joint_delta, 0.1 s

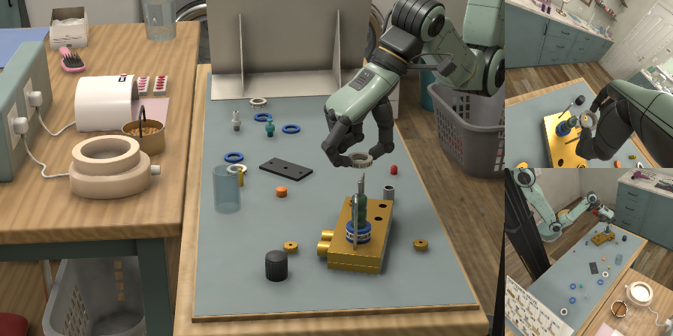R joints -37 10 119 -17 -95 22, 515 275 184, 0 0 -100, 99 14 0, 23, tips 22 27 129, 23 84 130, 8 54 76, -13 52 67. Torso joints 793. Base. Camera 1059 1447 808, -26 -86 -44, -95 31 -3

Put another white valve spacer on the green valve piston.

R477505460469524551485t500506499i501494499m500499501r500500500 B500500500
